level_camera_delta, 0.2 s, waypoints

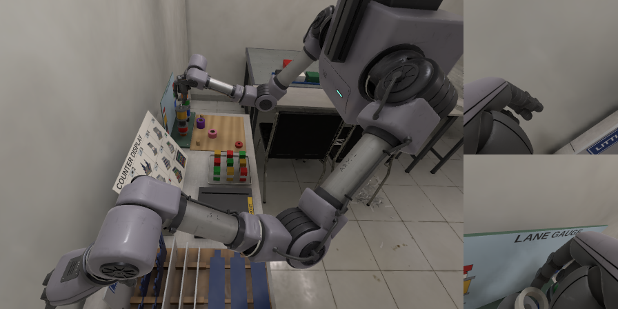R -209 584 1015, -8 99 -7, -64 1 76, 18, tips 14 22 124, 22 66 126, 5 45 63, -12 43 56, -28 41 51. L -218 486 158, 0 100 2, 100 0 2, 96, tips 15 12 123, 26 -105 124, 5 -106 125, -16 -106 122, -40 -102 103. Base. Camera 1633, 5 68 74, 100 -7 0

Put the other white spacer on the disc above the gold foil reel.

R500518500500500500485t502512498i499488497r500500500l500500500 L500500500 B500500500
